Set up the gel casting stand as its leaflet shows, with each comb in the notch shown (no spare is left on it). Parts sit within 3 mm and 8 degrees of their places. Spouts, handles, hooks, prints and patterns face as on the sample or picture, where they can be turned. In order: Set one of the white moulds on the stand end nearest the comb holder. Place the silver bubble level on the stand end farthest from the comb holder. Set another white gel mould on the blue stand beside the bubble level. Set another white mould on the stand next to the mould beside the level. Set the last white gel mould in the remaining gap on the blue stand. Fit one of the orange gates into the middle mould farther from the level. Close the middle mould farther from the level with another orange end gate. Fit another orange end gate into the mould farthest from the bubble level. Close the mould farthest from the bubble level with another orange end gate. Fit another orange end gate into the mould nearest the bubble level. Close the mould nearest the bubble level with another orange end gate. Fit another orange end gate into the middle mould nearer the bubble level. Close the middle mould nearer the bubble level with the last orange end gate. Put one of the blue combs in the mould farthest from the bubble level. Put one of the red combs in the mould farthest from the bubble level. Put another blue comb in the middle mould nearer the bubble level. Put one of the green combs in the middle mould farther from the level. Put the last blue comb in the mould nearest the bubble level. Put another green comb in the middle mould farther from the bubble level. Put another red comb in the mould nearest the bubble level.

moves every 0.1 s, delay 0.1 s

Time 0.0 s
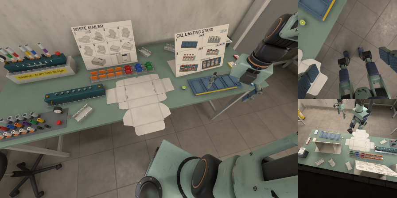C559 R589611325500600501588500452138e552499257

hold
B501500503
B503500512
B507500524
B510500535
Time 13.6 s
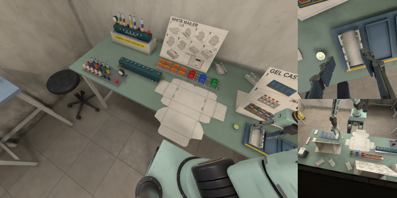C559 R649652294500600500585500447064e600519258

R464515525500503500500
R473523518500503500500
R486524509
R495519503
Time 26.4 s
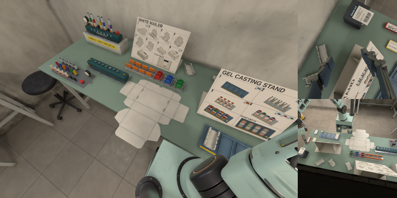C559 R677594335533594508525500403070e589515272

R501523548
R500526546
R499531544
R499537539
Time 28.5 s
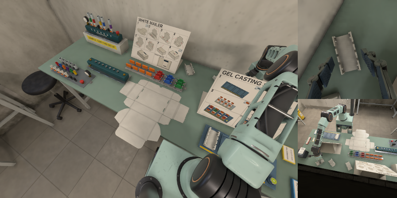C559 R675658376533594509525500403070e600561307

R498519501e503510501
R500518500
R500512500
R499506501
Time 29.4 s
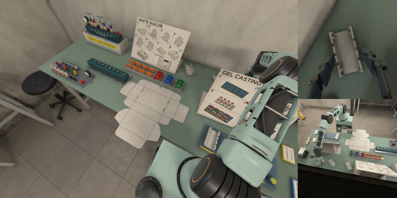C559 R674666377533594508525500403070e601565308

hold
hold
hold
R500500500500500500492
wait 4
R500486500
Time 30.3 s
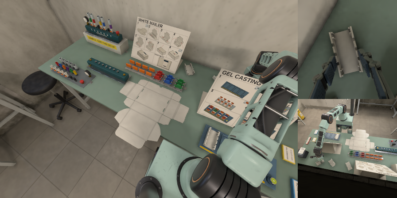C559 R674666377533594508525500403055e601565308

R500471499500499500500
R500456496500497500500
R500450492500495500500
R499446489500494501500
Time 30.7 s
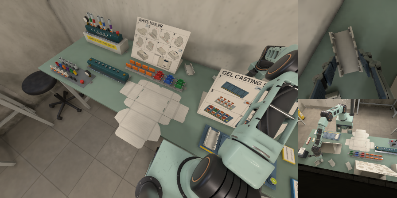C559 R674655376533594509527500404055e600557305

R499445486500494501500
R499448484499495501500
R499447483499495500500
R498450481500495500500
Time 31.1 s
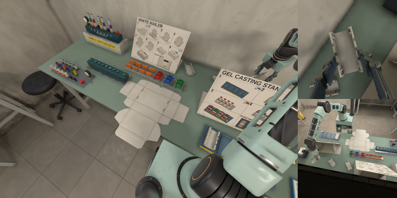C559 R674629369532594512536500407055e597537294

R499448479500494500500
R498450476500494501500e495473472
R497454474500495501500e494474471
R496457468499495500500
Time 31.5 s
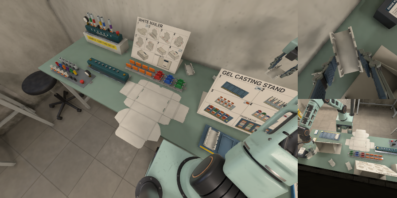C559 R673609361531594515544500410055e595527285

R495460464499494500500
R494465459500494501500
R492472455500495501500
R490479450500495501500
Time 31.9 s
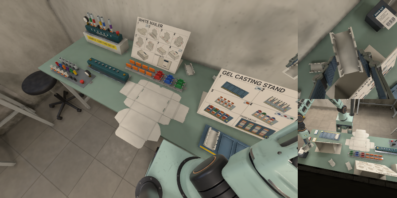C559 R670590343530594518552500415055e586512267

R489486449500494501500
R489494447499494501500
R488501447499495501500
R487510448500495500500
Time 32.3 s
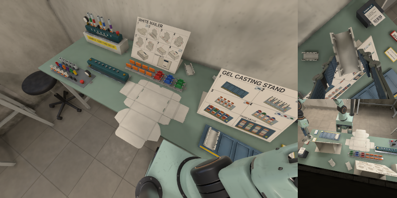C559 R665586321528594521559500420055e575503254

R486516450500494500500
R486523453499494501500
R486528455499495501500
R486531458500495500500
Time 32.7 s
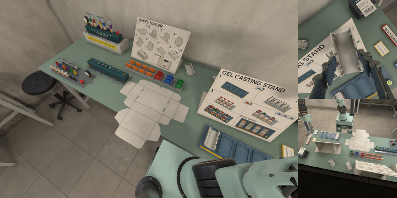C559 R659594299526594523566500425055e565500247

R485535460500494500500
R485538462499494500500
R486539465499494501500
R486540467499494501500
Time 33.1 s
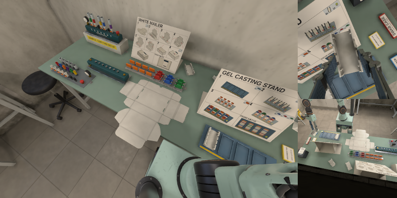C559 R653608284524594525572500430055e563499244

R486542467500494500500
R486543468500494500500
R486543469499494500500e521507483
R487543470499494500500
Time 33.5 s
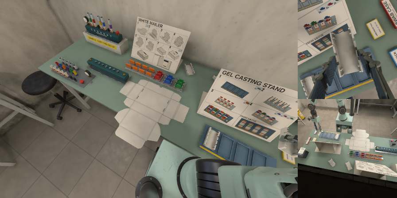C559 R647628268521594527578500438055e572502238

R487543470500495500500
R487544471500494500500
R488542474499494500500
R491536482499496500500
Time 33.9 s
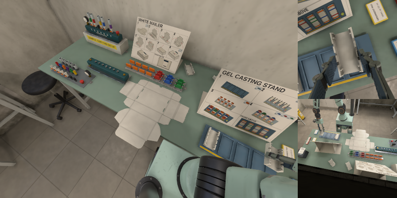C559 R641648255519594529584500445055e584509224

R495527490500498500500
R498514496
R499505499
hold
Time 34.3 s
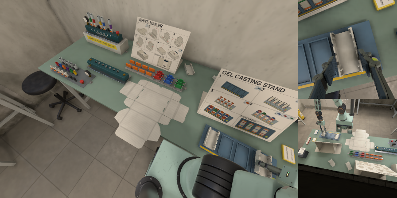C559 R639657251518594530585500447055e590513218

hold
R501506498503500498500
R502512498506499496500
R501511498505499497500
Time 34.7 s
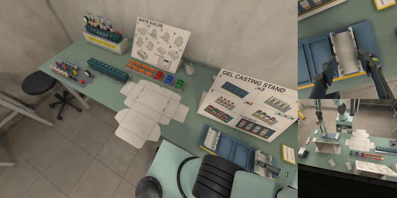C559 R640659250520593532585500448055e591517209

R500507499
R500507501
R499507500
hold
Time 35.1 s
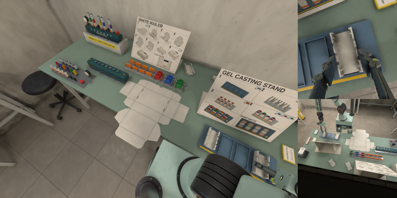C559 R640663250522591534585500448055e592521205

R500502500
hold
hold
R500500500500500500500
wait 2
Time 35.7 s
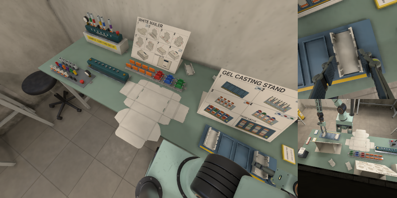C559 R640663250522591534585499448055e592521204

hold
R500500500500500500510
R500500500500500500509
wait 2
R500496500
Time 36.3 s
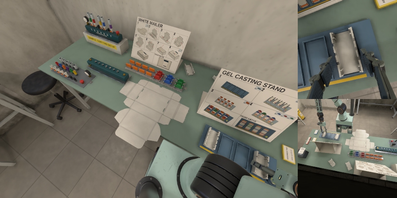C559 R640663250522591534585499448064e592521204

R500487500501500501500
R499483500
R500490500500500500500
Re499496508
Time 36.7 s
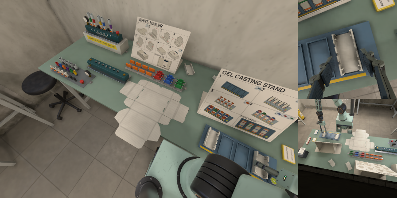C559 R640659250521591535585500448064e589517207

R499495503500500500506
R494480514500499500500
R488467526499497500500
R483466536498496500500
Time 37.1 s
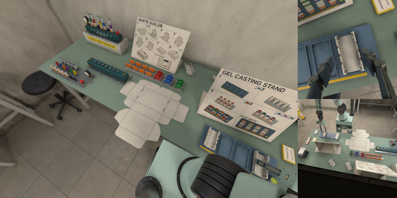C559 R638652254521591535586500449070e582509218

R481471541498495501500
R480475542499495501500
R479477544499496500500
R478478545499496500500
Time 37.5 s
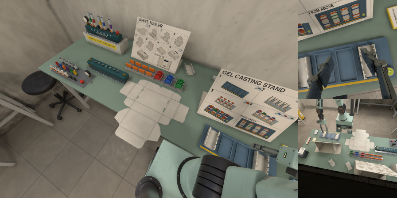C559 R631641270518592534589499454070e572502231

R478480546500495501500
R476481545500495501500
R474482543499495501500
R471483543499495501500
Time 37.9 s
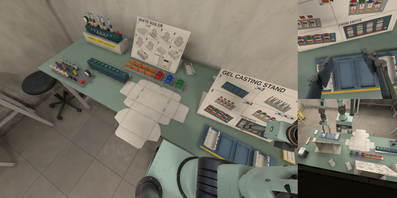C559 R619631292516593533592498461070e556498244

R469485541500496501500
R466486540500496501500
R464487539499495501500
R463489538499495500500
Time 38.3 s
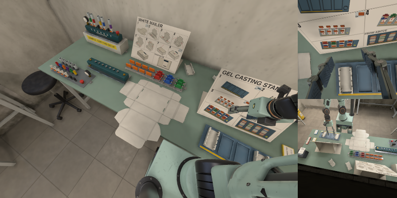C559 R606625308513594532594498466070e548497247

R460490536499495501500
R457492534500495501500
R458494534500496501500
R459497536499496501500
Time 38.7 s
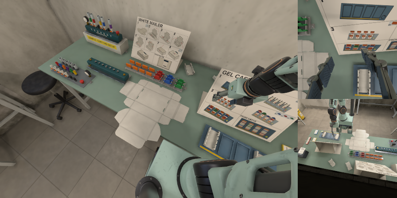C559 R589620323511595531596498473070e541497248

R463500538499495501500
R469503542499495502500e551505517
R475507547499496502500
R482512551499496501500
